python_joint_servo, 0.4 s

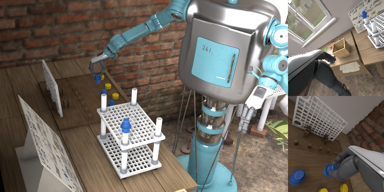R joints -44 39 35 113 17 -61 65, 222 -599 109, 0 0 -100, 45 -89 0, 16, tips 15 31 124, 21 61 126, 4 62 125. L joints 20 43 -6 144 38 -107 38, 387 272 310, 0 0 -100, -100 0 0, 96, tips 15 12 123, 21 -106 124, 4 -106 125. Torso joints 356. Base. Camera 1481 524 1037, -71 -46 -53, -58 81 7
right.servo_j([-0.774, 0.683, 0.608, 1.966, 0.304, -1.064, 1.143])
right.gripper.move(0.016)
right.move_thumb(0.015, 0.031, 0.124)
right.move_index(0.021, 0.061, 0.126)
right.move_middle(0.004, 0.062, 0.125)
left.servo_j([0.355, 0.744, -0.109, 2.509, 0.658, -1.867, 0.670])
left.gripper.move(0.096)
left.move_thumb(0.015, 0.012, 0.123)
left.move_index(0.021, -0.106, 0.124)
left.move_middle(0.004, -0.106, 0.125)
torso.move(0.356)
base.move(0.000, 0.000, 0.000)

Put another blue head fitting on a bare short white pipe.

right.servo_j([-0.726, 0.817, 0.573, 2.250, 0.330, -1.284, 1.157])
right.gripper.move(0.002)
right.move_thumb(0.016, 0.040, 0.122)
right.move_index(0.020, 0.055, 0.124)
right.move_middle(0.004, 0.059, 0.124)
left.servo_j([0.356, 0.744, -0.109, 2.509, 0.658, -1.868, 0.669])
